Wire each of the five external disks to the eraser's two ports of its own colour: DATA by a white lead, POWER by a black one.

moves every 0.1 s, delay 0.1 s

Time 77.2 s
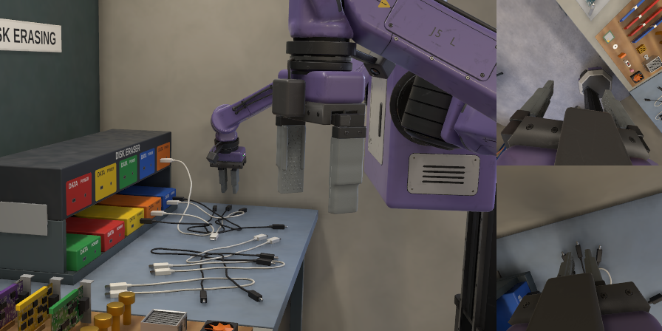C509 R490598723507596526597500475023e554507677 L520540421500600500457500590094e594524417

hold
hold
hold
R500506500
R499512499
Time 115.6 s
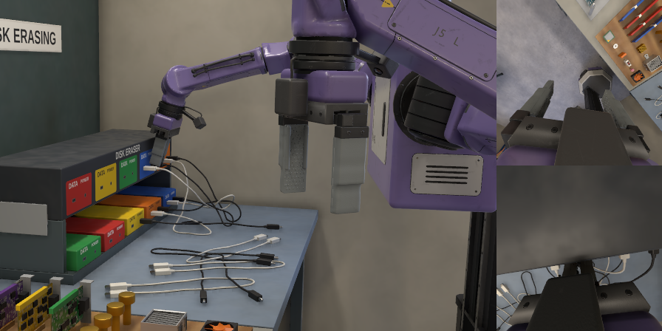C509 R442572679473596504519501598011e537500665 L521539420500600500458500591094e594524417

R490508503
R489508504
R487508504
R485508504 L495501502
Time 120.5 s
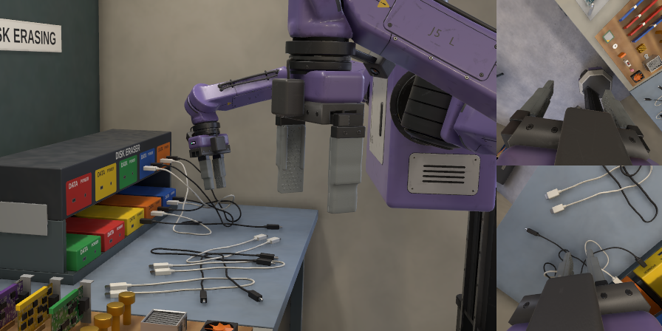C509 R484584659519597483432500426028e554510677 L520540421500600500458500591094e594524418

R525512488499454499500e506507503
R525512488499454499500
R526512488500453499500
R526512488500453500500
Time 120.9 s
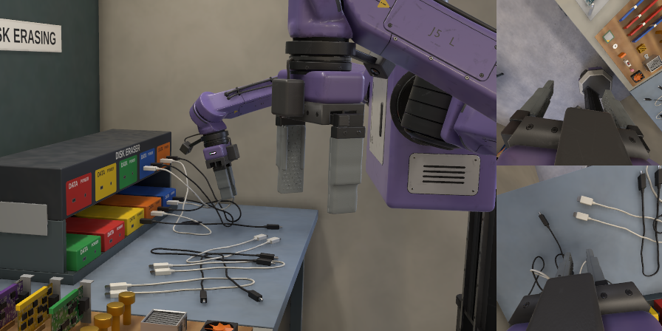C509 R493589654526596496484500401028e556512678 L520540421500600500458500591094e594524418

R526512488500453499500
R526512488500454499500
R525512488500455499500
R523511489500459500500
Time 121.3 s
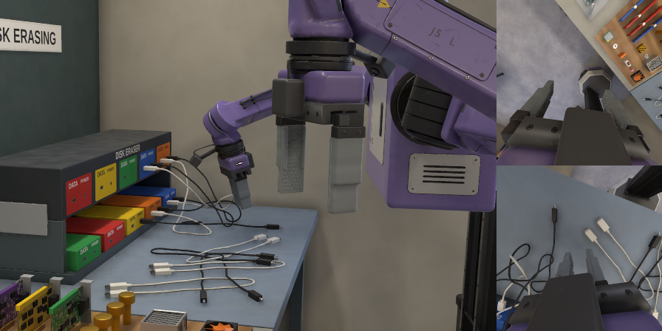C509 R502593650525596511541500409028e559514679 L520540421500600500458500591094e594524418

R519511491500464500500
R514512494500474500500
R509513496500484499500
R505510498500492499500
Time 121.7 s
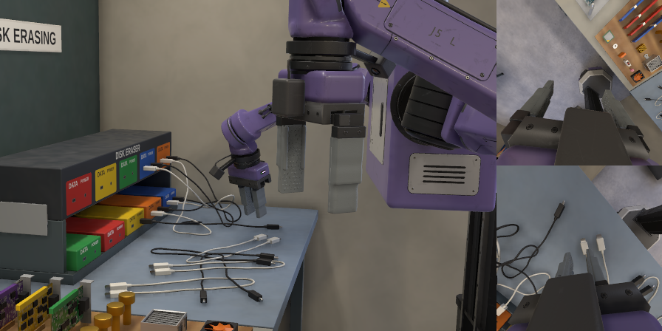C509 R508597646518596521575500433028e564517680 L520540421500600500458500591094e594524418

R501506499
R500503500
hold
hold
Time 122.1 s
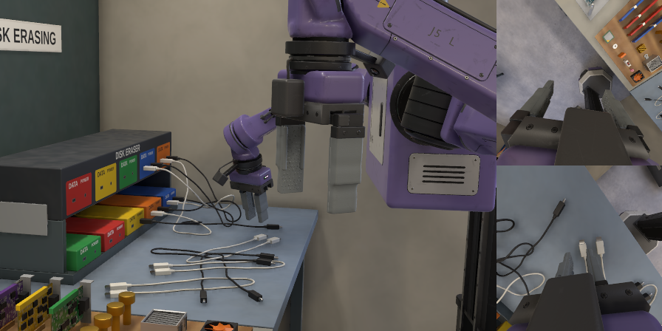C509 R509599646518596521578500437028e563517680 L520540421500600500458500591094e594524418

hold
R501504498
R502510497
R503518495
R504523495
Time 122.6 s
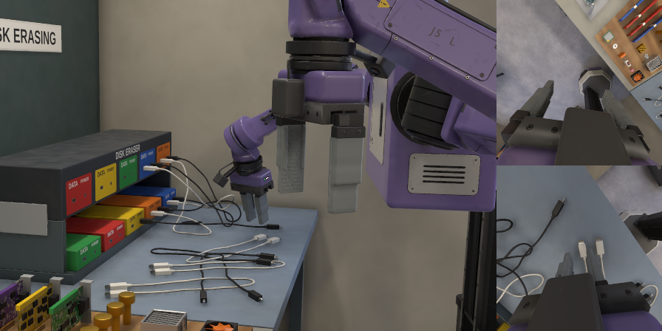C509 R509601646518596521577500437028e563517680 L520540421500600500458500591094e594524418

R503523496500500501500e492506499
R502519498e495506499
R500512499e497504499
R500506500e497501500
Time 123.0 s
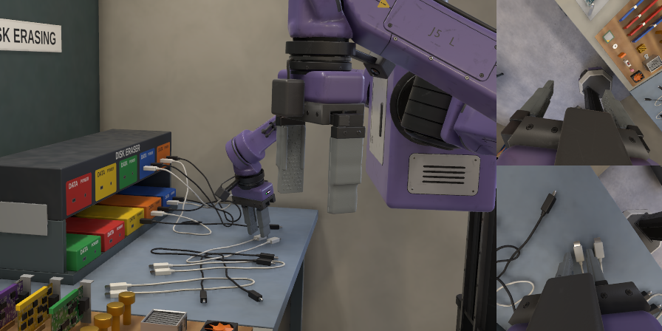C509 R510609644517596522577500437028e560519679 L520540421500600500458500591094e594524418

Re500501500
R500501500500500500472
hold
hold
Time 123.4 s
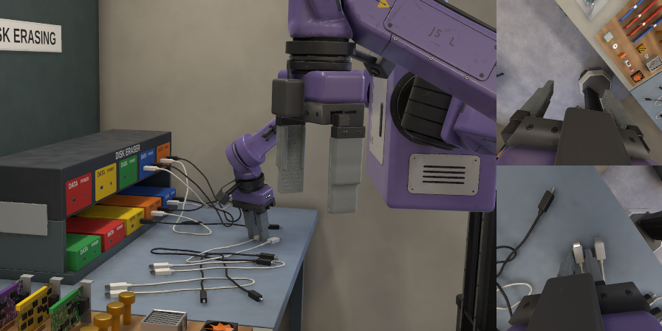C509 R510610644517596521577500437016e559519679 L520540421500600500458500591094e594524418

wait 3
R500493500
R500484500
R500469500
R500457500
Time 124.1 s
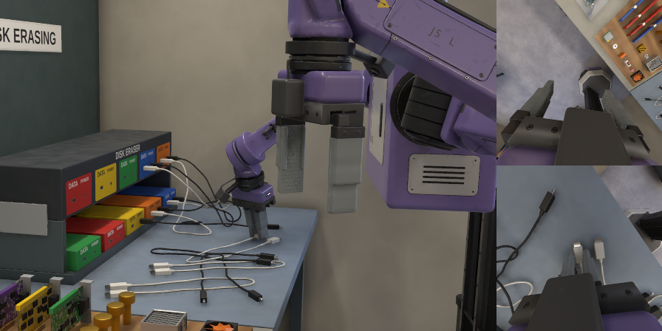C509 R510608644517596521577500437016e560519680 L520540421500600500458500591094e594524418

R500447500
R499444500500503499500
R492452498500513499500
R483464495500526499500
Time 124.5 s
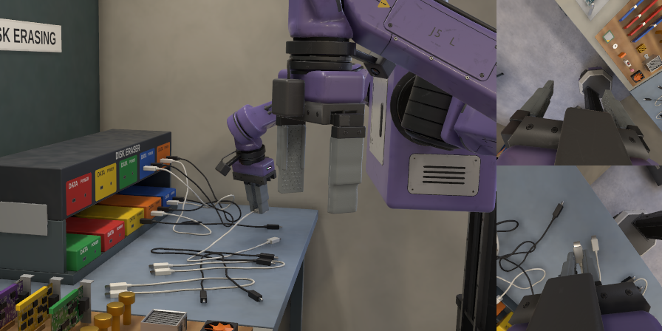C509 R510591644517596521577501436016e566517681 L520540421500600500458500591094e594524418

R475479493500537499500
R471491491500543500500e472487491
R470498490500546500500e471490489
R470500490500547500500e475493490
